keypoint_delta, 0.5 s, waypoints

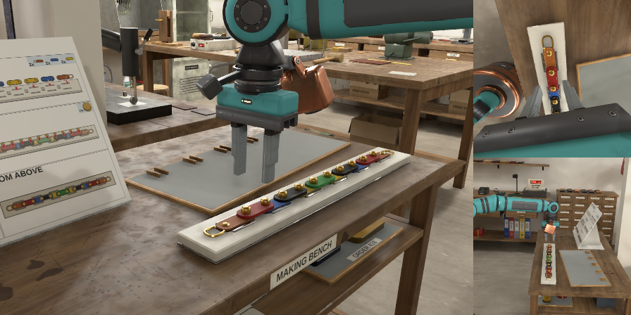R 31 238 653, 0 100 0, -80 0 60, 41. Camera 333, 1 32 95, 100 -2 0

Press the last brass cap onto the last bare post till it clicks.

R522433524501501500501501500
